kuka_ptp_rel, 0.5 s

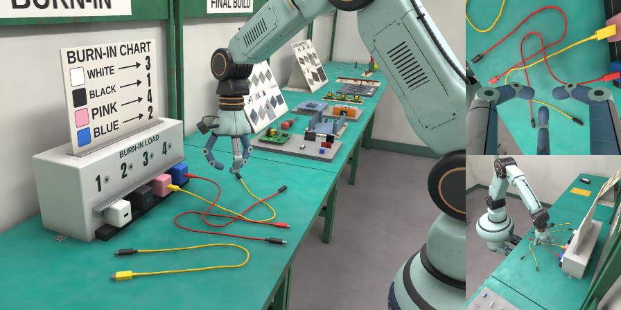R joints 40 22 97 15 59 25, 368 -287 873, -2 14 -99, 29 -95 -14, 31, tips 0 -24 133, 20 12 133, -20 12 133. Torso joints 155. Base. Camera 351 603 1254, 1 -93 -36, -100 -2 3

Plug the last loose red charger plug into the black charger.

PTP_REL {A1 -0.84, A2 -10.32, A3 16.78, A4 0.57, A5 -12.24, A6 41.94}
GRIP(31.7)
